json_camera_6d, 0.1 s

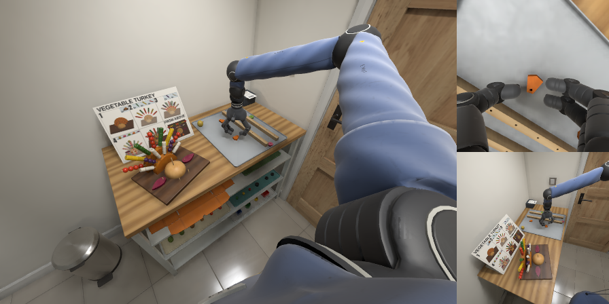R 46 -112 1005, 1 72 69, -94 -23 25, 37, tips 0 -30 158, 15 29 160, -15 29 160. Base. Camera 666, 0 -72 -69
{"arm": {"position": [0.046, -0.112, 1.005], "rotation": [-0.337, 0.654, -0.678, -0.942, -0.227, 0.249], "gripper": 0.037, "thumb": [0.000, -0.030, 0.158], "index": [0.015, 0.029, 0.160], "middle": [-0.015, 0.029, 0.160]}, "base": [0.000, 0.000, 0.000]}

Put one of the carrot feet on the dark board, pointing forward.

{"arm": {"position": [0.046, -0.107, 1.008], "rotation": [-0.341, 0.653, -0.676, -0.940, -0.230, 0.252], "gripper": 0.037, "thumb": [0.000, -0.031, 0.158], "index": [0.015, 0.029, 0.160], "middle": [-0.015, 0.029, 0.160]}, "base": [0.000, 0.000, 0.000]}
